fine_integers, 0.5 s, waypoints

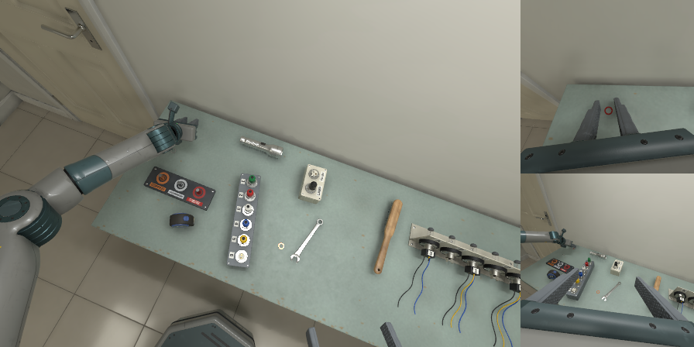R 548 -99 1169, 68 54 -50, 57 -81 -10, 128. L 849 579 828, 64 28 -72, 40 -92 0, 32. Base. Camera 537 110 1656, 32 15 -93, 55 -83 5
54825,-9880,116903,-23392,-6639,-12983,12800,84851,57908,82823,-27197,-5697,-11026,3190,0,0,0

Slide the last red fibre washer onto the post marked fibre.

54864,-9900,116878,-23382,-6635,-12992,12800,84878,57885,81573,-27192,-5698,-11022,2590,3,3,0
